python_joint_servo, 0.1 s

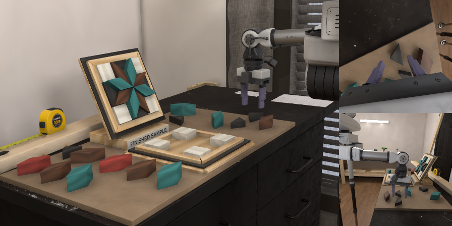R joints 93 100 -92 99 -80 87 -72, 620 -355 74, 0 0 -100, -98 21 0, 63. Torso joints 687. Base. Camera -95 1076 460, 58 -77 -25, -80 -59 -4
arm.servo_j([1.615, 1.744, -1.608, 1.724, -1.405, 1.512, -1.255])
arm.gripper.move(0.063)
torso.move(0.687)
base.move(0.000, 0.000, 0.000)

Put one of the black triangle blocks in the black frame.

arm.servo_j([1.609, 1.719, -1.644, 1.733, -1.439, 1.485, -1.244])
arm.gripper.move(0.051)
